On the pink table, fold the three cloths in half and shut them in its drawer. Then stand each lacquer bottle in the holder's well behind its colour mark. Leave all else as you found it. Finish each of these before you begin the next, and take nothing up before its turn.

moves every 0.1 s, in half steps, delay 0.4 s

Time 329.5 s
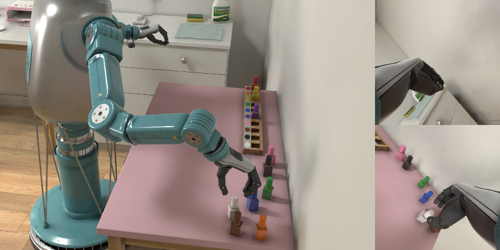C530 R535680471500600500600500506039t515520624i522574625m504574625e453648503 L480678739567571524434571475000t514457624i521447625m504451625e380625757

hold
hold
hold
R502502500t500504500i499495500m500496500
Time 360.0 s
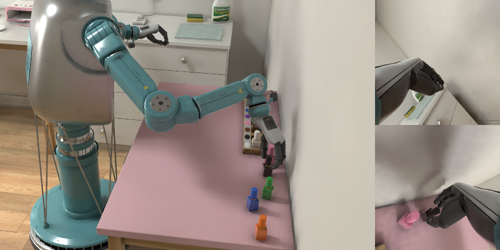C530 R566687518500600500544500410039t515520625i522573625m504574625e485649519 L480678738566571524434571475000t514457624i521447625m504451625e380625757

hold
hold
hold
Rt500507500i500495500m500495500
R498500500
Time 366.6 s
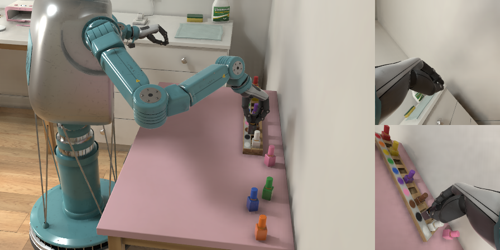C530 R559677562500600500595500530010t515535625i522561626m504558625e480641511 L480678739566571524434571475000t514457624i521447625m504451625e380625757

hold
hold
R500500500
R500502500
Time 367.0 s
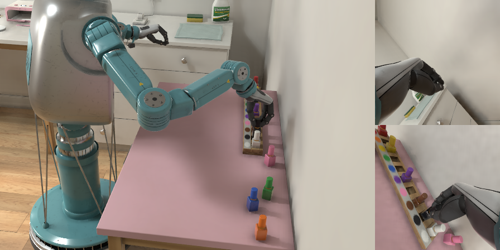C530 R562681562500600500595500530010t515535625i522561626m504558625e481644513 L480678739566571524434571475000t514457624i521447625m504451625e380625757

R500504500
R500504500
R500506500
R500508500
R500508500
R500512500
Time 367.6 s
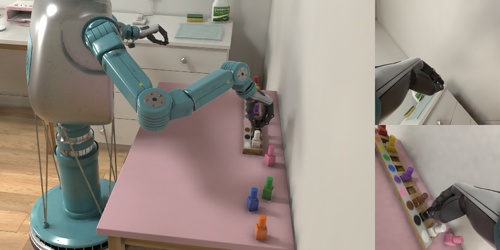C530 R562681562500600500595500530010t515535625i522561626m504558625e481644513 L480678739566571524434571475000t514457624i521447625m504451625e380625757

R500516500
R500520500t503517494m500497499
R500522502
R500524502
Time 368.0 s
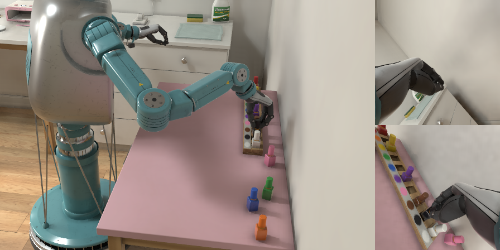C530 R562682562501600500595499530010t515535625i522560626m504558625e481645513 L480678739567571524434571475000t514457624i521447625m504451625e380625757

R500524500
hold
Rt502519494i499491497
R502520500
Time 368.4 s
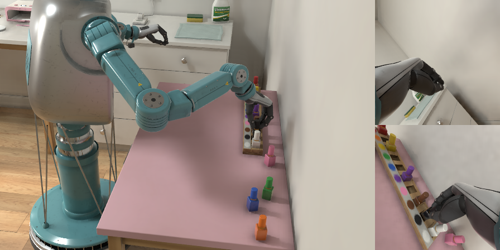C530 R562682562501600500595499530010t515533625i522559625m504557624e480645513 L480678739567571524434571475000t514457624i521447625m504451625e380625757

hold
hold
R500510500
R500502500
R500498500
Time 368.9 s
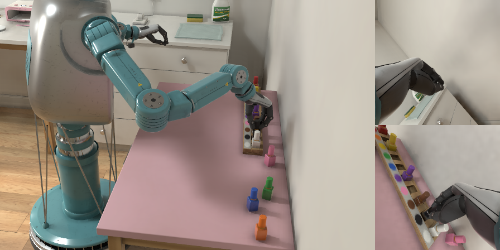C530 R562683562501600501595499530010t515533625i522558625m504557624e480645513 L480678739567571524434571475000t514457624i521447625m504451625e380625757

R500494500
R500494500i498490496m500496498
R500494500
hold
hold
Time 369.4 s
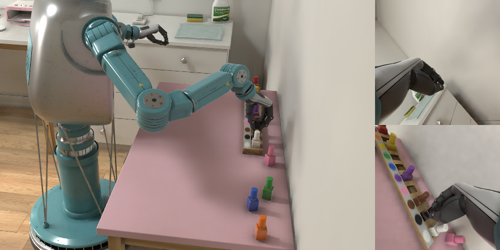C530 R562683562500600500595500530010t515534625i522559626m504558625e481645513 L480678739566571524434571475000t514457624i521447625m504451625e380625757

hold
R498500502
hold
hold
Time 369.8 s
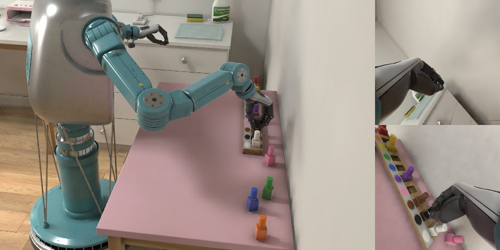C530 R562682562500600500595500530010t515535625i521560626m504558625e481645513 L480678739566571524434571475000t514457624i521447625m504451625e380625757

R500504500
R500506500
R500508500t501516495i499488496m501495498
R500508500
R500508500
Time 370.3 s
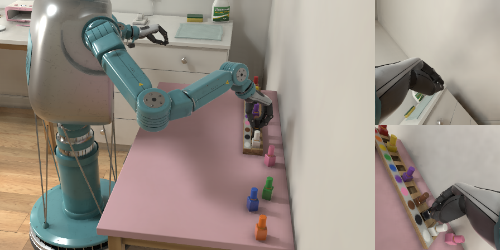C530 R562682563500600500595500530010t515535625i521560626m504558625e481645513 L480678739566571524434571475000t514457624i521447625m504451625e380625757

hold
hold
R498502500
R498498500
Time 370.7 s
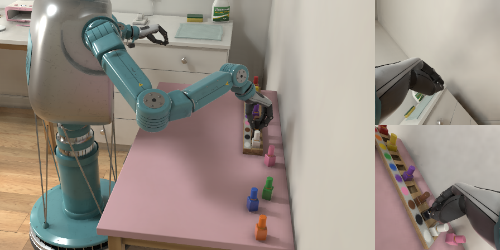C530 R562683563500600500595500530010t515535625i521560626m504558625e480645513 L480678739566571524434571475000t514457624i521447625m504451625e380625757

R498496498
hold
hold
hold
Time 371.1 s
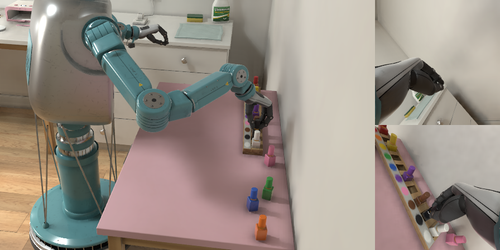C530 R562683563500600500595500530010t515535625i521560626m504558625e480645513 L480678739566571524434571475000t514457624i521447625m504451625e380625757

hold
R500500498
R500502498
hold
R500504500
R500504500
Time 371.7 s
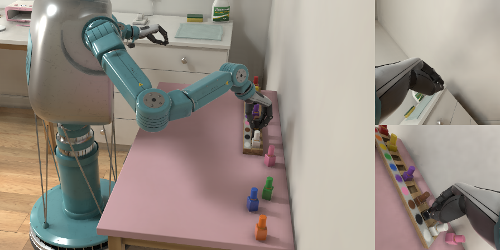C530 R562682563500600500595500530010t515535625i521560626m504558625e480645513 L480678739566571524434571475000t514457624i521447625m504451625e380625757

R500506500
hold
R498506500
hold
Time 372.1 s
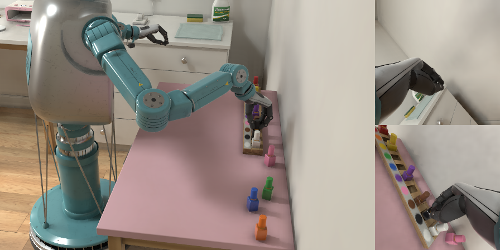C530 R562683562500600500595500530010t515535625i521560626m504558625e480645513 L480678739566571524434571475000t514457624i521447625m504451625e380625757

hold
R500500498
R500494500498500500500
R500494504494502495500
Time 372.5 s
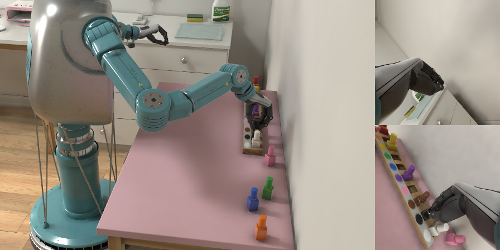C530 R562683563500600500595499530010t515535625i521560626m504558625e480645513 L480678739566571524434571475000t514457624i521447625m504451625e380625757

R497496508489502489500
R495498510485502487500
R495500510487502489500t500516494
R497504506492500495500
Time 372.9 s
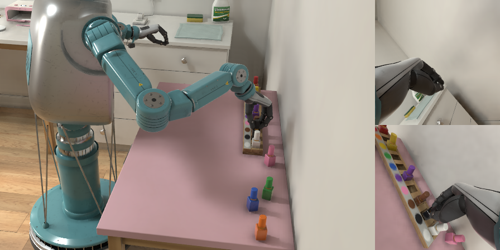C530 R562683562500600500595500530010t515535625i521560626m504558625e480645513 L480678738566571524434571475000t514457624i521447625m504451625e380625757

R500504502
R500502500
R498502502
R498502504
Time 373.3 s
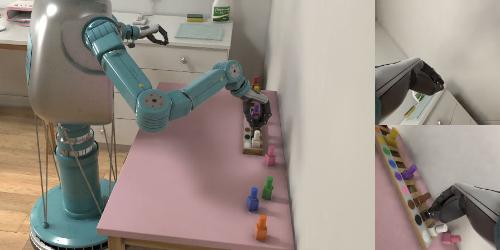C530 R561682564509599490596495529010t514535625i521560626m504558625e480646513 L480678739566571524434571475000t514457624i521447625m504451625e380625757

R498500504
hold
R498500502502500500500
R500502498506500505500
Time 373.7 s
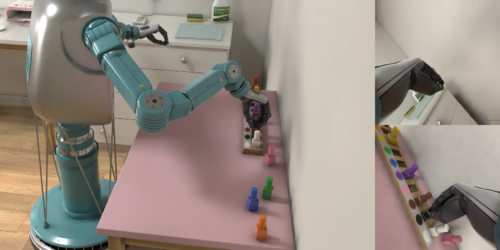C530 R561683564508599490596495529010t514534624i521560626m504558625e480646513 L480678739566571524434571475000t514457624i521447625m504451625e380625757

R505502494511500509500
R507502493513500509500
R505502492511500509500
R503502494507500507500
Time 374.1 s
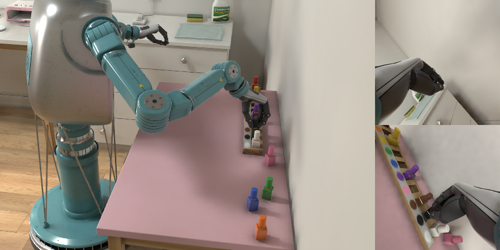C530 R561683565508599491596495529010t514534624i521560626m504558625e480646513 L480678739566571524434571475000t514457624i521447625m504451625e380625757

R502502496506500503500
R502502498
hold
hold
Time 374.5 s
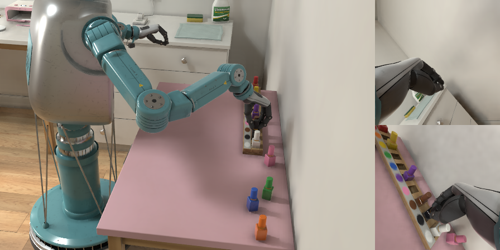C530 R561683564501600499596499529010t514534624i521560626m504558625e480646513 L480678738566571524434571475000t514457624i521447625m504451625e380625757

R500504500
R500506500
R500510500t501515495m500494497
R500510498
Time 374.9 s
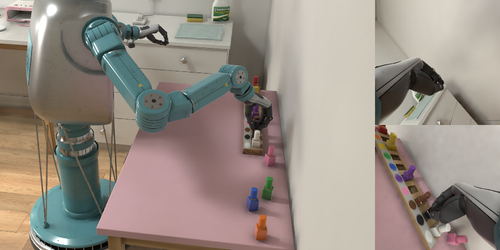C530 R562684563501600501596499529010t514534624i521560626m504558625e480646513 L480678739566571524434571475000t514457624i521447625m504451625e380625757

hold
R502502500
hold
hold
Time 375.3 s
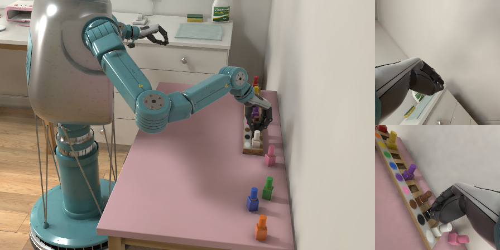C530 R562685563501600501596499529010t514534624i521560626m504558625e480646513 L480678739566571524434571475000t514457624i521447625m504451625e380625757

hold
Rt500508498i500494498m501497499
R500502500t499500500i500499500m500499500
Rt500499500i500501500m500501500
Rt500499500i500502500m500502500
Rt500499500i500502500m500503500
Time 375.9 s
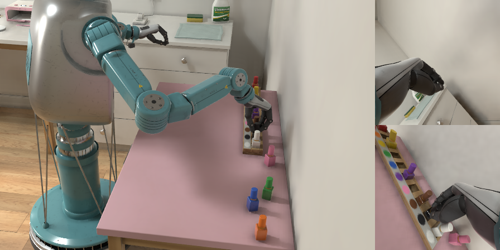C530 R562686563501600501596499529010t514534624i521560626m503558624e480646513 L480678739566571524434571475000t514457624i521447625m504451625e380625757

Rt500498500i500503500m500503500
Rt501492499i499508499m500509500
Rt501488499i499511499m500514500
Ri500509500m500510501
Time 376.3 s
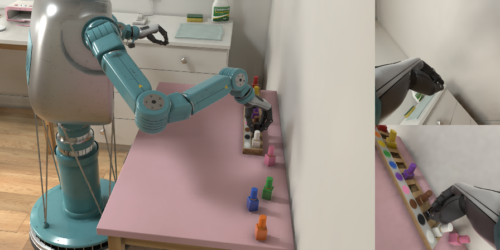C530 R562686563501600501596499529013t514532625i522561626m503559625e480646513 L480678739566571524434571475000t514457624i521447625m504451625e380625757

hold
Rm501501500
hold
hold
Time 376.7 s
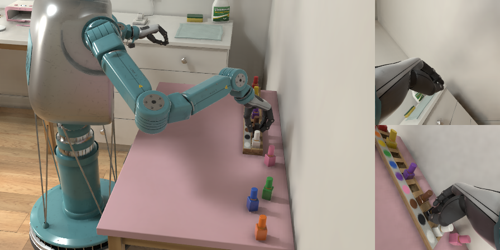C530 R562686563501600501596499529028t514526624i521569625m503568625e480646513 L480678739566571524434571475000t514457624i521447625m504451625e380625757

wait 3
R500490500
R500472500
R500462500500502500500
R498468500500504502500
R500476498500508502500
